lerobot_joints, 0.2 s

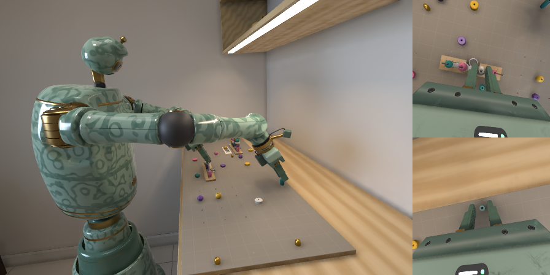R joints 98 20 -100 61 -126 68 27, 719 -149 49, 48 2 -88, 5 -100 0, 27. L joints 81 12 -79 114 97 -137 -35, 466 2 81, 48 2 -88, 5 -100 0, 18. Torso joints 273. Base. Camera 443 -843 391, 3 97 -25, 100 -5 -8
{"right_j1.pos": 97.8, "right_j2.pos": 19.5, "right_j3.pos": -100.0, "right_j4.pos": 61.0, "right_j5.pos": -126.0, "right_j6.pos": 68.1, "right_j7.pos": 27.4, "right_grip.pos": 24, "left_j1.pos": 81.1, "left_j2.pos": 12.2, "left_j3.pos": -79.1, "left_j4.pos": 114.1, "left_j5.pos": 97.3, "left_j6.pos": -136.5, "left_j7.pos": -35.4, "left_grip.pos": 17, "t1.pos": 273.0, "forward.pos": 0.0, "left.pos": 0.0, "turn_left.pos": 0.0}

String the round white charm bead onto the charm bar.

{"right_j1.pos": 96.9, "right_j2.pos": 19.1, "right_j3.pos": -100.1, "right_j4.pos": 60.2, "right_j5.pos": -126.4, "right_j6.pos": 67.4, "right_j7.pos": 28.1, "right_grip.pos": 24, "left_j1.pos": 74.9, "left_j2.pos": 12.4, "left_j3.pos": -79.4, "left_j4.pos": 113.2, "left_j5.pos": 88.8, "left_j6.pos": -134.4, "left_j7.pos": -39.5, "left_grip.pos": 12, "t1.pos": 273.2, "forward.pos": 0.0, "left.pos": -0.1, "turn_left.pos": 0.0}
